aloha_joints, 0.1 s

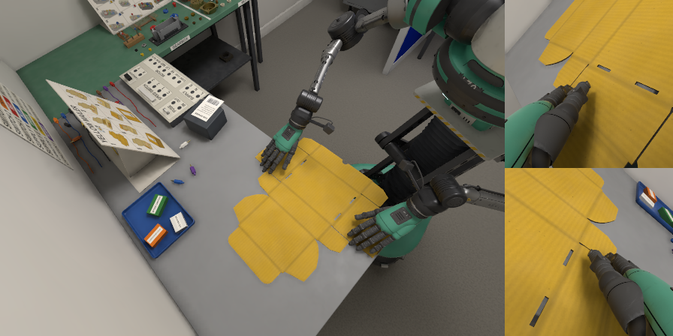R joints 30 50 -46 110 34 -60 32, 481 -180 793, -4 -2 -100, 96 29 -5, 30, tips 55 104 75, 27 143 97, 5 153 102, -18 144 98, -39 121 88. L joints -14 26 -20 135 -3 -76 33, 348 159 791, -3 0 -100, -100 -2 3, 30, tips 56 -104 75, 27 -143 97, 3 -153 102, -18 -145 97, -40 -120 89. Torso joints 268. Base. Camera 697 237 1559, -9 -49 -87, -92 37 -12
[-0.247, 0.454, -0.341, 2.356, -0.048, -1.333, 0.583, 0.31, 0.056, -0.104, 0.075, 0.027, -0.143, 0.097, 0.003, -0.153, 0.102, -0.018, -0.145, 0.097, -0.040, -0.120, 0.089, 0.532, 0.877, -0.804, 1.916, 0.601, -1.042, 0.554, 0.31, 0.055, 0.104, 0.075, 0.027, 0.143, 0.097, 0.005, 0.153, 0.102, -0.018, 0.144, 0.098, -0.039, 0.121, 0.088, 0.268, 0.000, 0.000, 0.000]

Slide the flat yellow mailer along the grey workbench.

[-0.250, 0.441, -0.282, 2.404, 0.026, -1.392, 0.508, 0.24, 0.056, -0.103, 0.075, 0.027, -0.143, 0.098, 0.008, -0.140, 0.115, -0.018, -0.145, 0.097, -0.040, -0.123, 0.085, 0.554, 0.887, -0.796, 1.973, 0.623, -1.106, 0.565, 0.27, 0.055, 0.104, 0.075, 0.027, 0.143, 0.096, 0.005, 0.145, 0.111, -0.018, 0.144, 0.098, -0.039, 0.123, 0.085, 0.267, 0.000, 0.000, 0.000]
